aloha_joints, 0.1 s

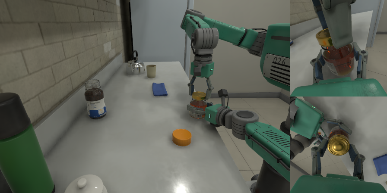R joints 112 24 76 111 -73 -78 -140, 418 -84 1000, 0 0 -100, 67 -74 0, 57. L joints 66 30 85 118 -20 20 85, 422 -93 946, 33 -93 -12, -94 -34 0, 67. Torso joints 303. Base. Camera 700 522 1281, -9 -91 -41, -99 11 -4
[1.145, 0.522, 1.484, 2.061, -0.342, 0.348, 1.479, 0.58, 1.955, 0.422, 1.321, 1.941, -1.276, -1.367, -2.437, 0.50, 0.303, 0.000, 0.000, 0.000]

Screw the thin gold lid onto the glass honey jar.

[1.147, 0.524, 1.482, 2.062, -0.338, 0.350, 1.480, 0.49, 1.981, 0.411, 1.279, 1.939, -1.253, -1.333, -1.968, 0.41, 0.303, 0.000, 0.000, 0.000]
